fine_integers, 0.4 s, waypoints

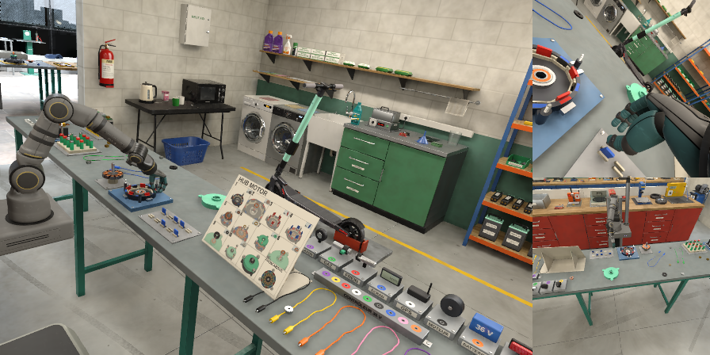R 521 -86 105, 1 1 -100, 100 8 1, 13, tips 13 26 104, 20 52 106, 5 53 105. Base. Camera -276 -1400 773, 70 62 -34, 69 -70 15
52062,-8583,10471,21282,23108,170,1314,1271,2643,10431,1963,5175,10577,528,5259,10534,0,0,0

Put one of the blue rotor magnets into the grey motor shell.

53377,-12770,4201,22083,22372,-61,1348,1271,2586,10437,1965,5167,10578,526,5254,10537,-4,-2,0
